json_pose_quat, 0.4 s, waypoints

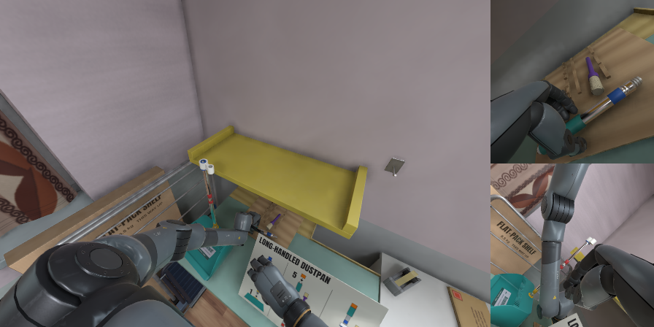R 310 113 1146, 39 55 -74, 21 73 65, 0, tips 15 42 123, 24 52 125, 6 52 125, -13 51 121. L 607 252 847, 0 0 -100, -100 -7 0, 41, tips 17 -18 124, 26 -76 125, 6 -75 124, -15 -76 121. Head 29 38. Camera 126 41 1698, 69 38 -62, 48 -88 0
{"right": {"position": [0.310, 0.113, 1.146], "rotation": [0.151, 0.170, 0.917, 0.327], "gripper": 0.000, "thumb": [0.015, 0.042, 0.123], "index": [0.024, 0.052, 0.125], "middle": [0.006, 0.052, 0.125], "ring": [-0.013, 0.051, 0.121]}, "left": {"position": [0.607, 0.252, 0.847], "rotation": [0.001, 0.732, -0.681, -0.002], "gripper": 0.041, "thumb": [0.017, -0.018, 0.124], "index": [0.026, -0.076, 0.125], "middle": [0.006, -0.075, 0.124], "ring": [-0.015, -0.076, 0.121]}, "head": [0.504, 0.664]}

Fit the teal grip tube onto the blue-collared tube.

{"right": {"thumb": [0.016, 0.043, 0.122], "index": [0.024, 0.049, 0.124], "middle": [0.006, 0.050, 0.124]}, "left": {"position": [0.606, 0.252, 0.847], "rotation": [0.000, 0.729, -0.684, -0.001], "gripper": 0.029, "thumb": [0.017, -0.025, 0.123], "index": [0.025, -0.069, 0.124], "middle": [0.006, -0.070, 0.124], "ring": [-0.015, -0.072, 0.121]}}
